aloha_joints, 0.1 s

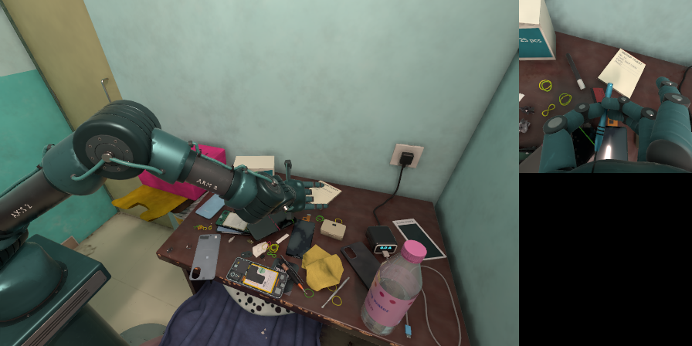R joints 62 56 79 -41 10 35, 567 -580 80, 76 -6 -65, 12 -96 24, 0, tips 0 -12 129, 35 81 144, 12 2 129, -12 10 131, -35 89 140. Camera -33 -712 621, 74 34 -58, 38 -92 -5
[1.087, 0.973, 1.377, -0.712, 0.171, 0.612, 0.00, 0.000, -0.012, 0.129, 0.035, 0.081, 0.144, 0.012, 0.002, 0.129, -0.012, 0.010, 0.131, -0.035, 0.089, 0.140]

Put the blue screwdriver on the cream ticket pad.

[1.025, 1.032, 1.226, -0.613, 0.172, 0.751, 0.00, 0.000, -0.009, 0.126, 0.035, 0.079, 0.145, 0.012, 0.002, 0.129, -0.012, 0.005, 0.128, -0.035, 0.088, 0.141]
